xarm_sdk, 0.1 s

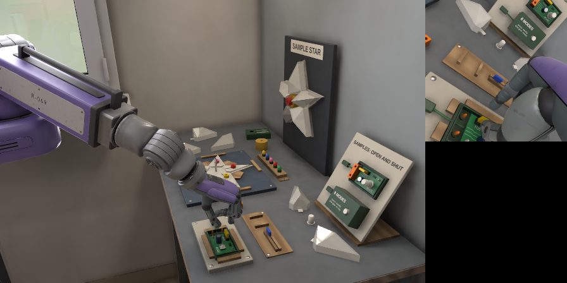R 430 -412 64, 2 -3 -100, 95 -31 3, 3, tips 14 32 122, 16 62 122, 6 36 87, -9 31 78, -19 32 70. Base. Camera 109 -1011 542, 42 82 -38, 88 -47 -6
arm.set_servo_cartesian([430.5, -412.5, 64.3, 178.3, 1.5, 71.9])
arm.set_gripper_position(23)
arm.move_thumb(14.2, 31.7, 122.5)
arm.move_index(15.7, 62.3, 122.2)
arm.move_middle(5.9, 36.2, 86.7)
arm.move_ring(-8.7, 31.2, 78.4)
arm.move_little(-18.5, 32.4, 70.1)
base.move(0.0, 0.0, 0.0)

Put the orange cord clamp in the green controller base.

arm.set_servo_cartesian([429.4, -413.5, 66.9, 178.3, 1.4, 71.9])
arm.set_gripper_position(10)
arm.move_thumb(15.1, 33.3, 122.5)
arm.move_index(15.7, 62.6, 122.1)
arm.move_middle(5.9, 36.3, 86.9)
arm.move_ring(-8.7, 31.1, 78.2)
arm.move_little(-18.3, 32.6, 70.5)
base.move(0.1, 0.1, 0.0)
